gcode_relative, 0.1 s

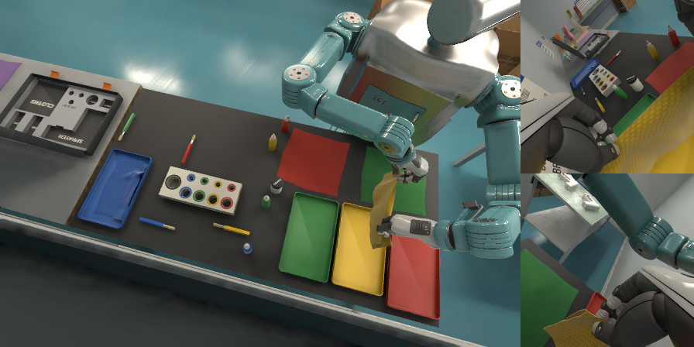R 389 107 275, 0 0 -100, -22 98 0, 0, tips 17 41 122, 21 56 124, 4 52 125. L 559 146 274, 0 0 -100, -23 97 0, 0, tips 16 -48 121, 21 -60 125, 4 -56 123. Base. Camera 864 -96 1003, -34 -19 -92, -52 85 2

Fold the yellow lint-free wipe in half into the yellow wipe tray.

T1 G91 G1 X3.0 Y4.6 Z-3.6 A0.1 B-0.5 C0.0 S0.6
T2 G91 G1 X1.7 Y5.2 Z-2.8 A0.1 B-0.2 C0.3 S0.0
